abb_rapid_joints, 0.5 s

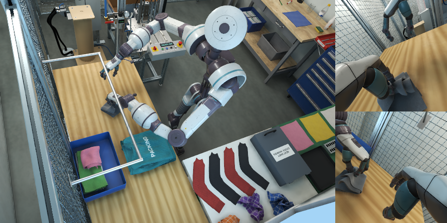R joints 19 69 -28 114 44 -38 27, 613 -373 162, 23 7 -97, 93 28 24, 71, tips 21 13 154, 30 103 154, 5 104 155. L joints 59 22 -77 91 46 -42 14, 646 -167 78, 9 -14 -99, -55 82 -17, 4, tips 19 -43 153, 31 -67 155, 6 -67 155. Torso joints 569. Base. Camera 949 876 1669, -36 -44 -82, -90 39 19
T_ROB_R: MoveAbsJ [18.9,68.5,-28.5,114.1,44.0,-37.8,27.0], vmax, fine, tool0;
T_ROB_R: g_MoveTo 70.7;
T_ROB_R: Set_thumb [21.2,12.5,153.6];
T_ROB_R: Set_index [30.1,103.4,154.5];
T_ROB_R: Set_middle [5.4,103.8,154.5];
T_ROB_L: MoveAbsJ [59.2,22.2,-76.8,91.3,45.6,-42.5,14.0], vmax, fine, tool0;
T_ROB_L: g_MoveTo 3.6;
T_ROB_L: Set_thumb [19.1,-43.1,153.2];
T_ROB_L: Set_index [30.7,-66.9,155.2];
T_ROB_L: Set_middle [5.9,-67.3,154.9];
Set_torso [569.2];
Set_base [0.0,0.0,0.0];

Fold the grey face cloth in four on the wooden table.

T_ROB_R: g_MoveTo 70.8;
T_ROB_R: Set_thumb [21.3,11.8,153.2];
T_ROB_R: Set_index [30.0,103.3,155.2];
T_ROB_L: g_MoveTo 56.1;
T_ROB_L: Set_thumb [21.3,-20.6,153.4];
T_ROB_L: Set_index [29.7,-95.9,155.1];
T_ROB_L: Set_middle [5.9,-95.8,154.7];
Set_base [0.0,0.1,0.0];
